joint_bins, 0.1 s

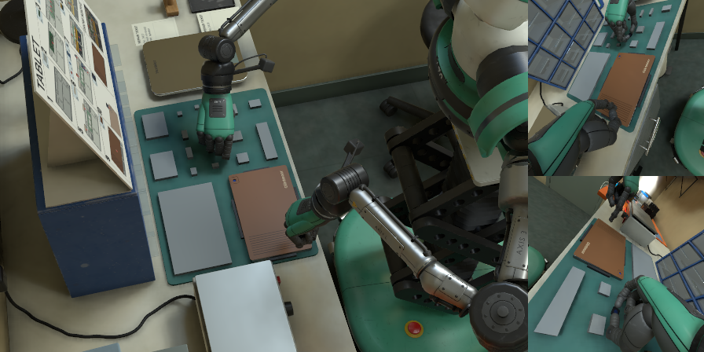R joints 65 45 -76 85 98 -53 -55, 510 -116 7, 1 1 -100, 15 99 1, 3, tips 18 33 106, 19 59 108, 6 43 70, -10 40 62, -21 39 56. L joints 57 65 -67 131 58 -74 36, 368 165 72, -29 15 -94, -83 45 33, 0, tips 32 -78 95, 29 -110 122, 5 -41 64, -10 -38 59, -22 -37 55. Torso joints 228. Base. Camera 604 914 1370, -10 -57 -82, -99 15 1

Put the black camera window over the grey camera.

129 129 129 129 128 127 129 0 128 128 128 128 128 128 128 128 127 128 128 127 128 127 127 128 128 128 128 128 128 128 0 128 128 128 128 128 128 128 128 128 128 128 128 128 128 128 128 128 128 128
